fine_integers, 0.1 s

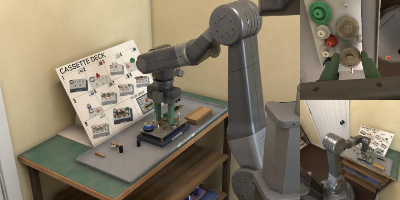R 427 221 882, 1 0 -100, -66 -75 0, 41. Base. Camera -882 353 1531, 91 -6 -40, -8 -100 -4
42658,22146,88217,29372,-11120,120,4096,0,0,0

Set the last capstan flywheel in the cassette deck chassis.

42631,22100,87366,29372,-11124,121,3496,-15,2,0
